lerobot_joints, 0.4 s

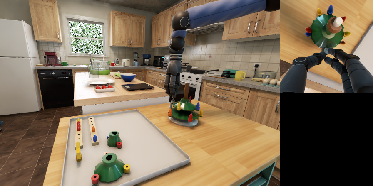R joints 117 48 -124 105 -72 17 48, 741 -350 135, -5 4 -100, -10 99 5, 0, tips 0 -12 176, 15 13 178, -15 4 175. Torso joints 663. Base. Camera 370 261 318, 69 -67 -26, -69 -72 3
{"j1.pos": 116.8, "j2.pos": 47.9, "j3.pos": -124.1, "j4.pos": 104.7, "j5.pos": -72.2, "j6.pos": 17.0, "j7.pos": 48.0, "grip.pos": 0, "thumb_x.pos": 0.0, "thumb_y.pos": -11.7, "thumb_z.pos": 175.6, "index_x.pos": 15.2, "index_y.pos": 12.9, "index_z.pos": 178.4, "middle_x.pos": -15.2, "middle_y.pos": 4.1, "middle_z.pos": 175.4, "t1.pos": 662.7, "forward.pos": 0.0, "left.pos": 0.0, "turn_left.pos": 0.0}

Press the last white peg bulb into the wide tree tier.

{"j1.pos": 116.3, "j2.pos": 47.8, "j3.pos": -124.1, "j4.pos": 104.5, "j5.pos": -71.9, "j6.pos": 16.8, "j7.pos": 47.9, "grip.pos": 0, "thumb_x.pos": 0.0, "thumb_y.pos": -5.1, "thumb_z.pos": 172.4, "index_x.pos": 15.2, "index_y.pos": 2.3, "index_z.pos": 174.4, "middle_x.pos": -15.2, "middle_y.pos": 3.9, "middle_z.pos": 174.8, "t1.pos": 662.7, "forward.pos": 0.0, "left.pos": 0.0, "turn_left.pos": 0.0}
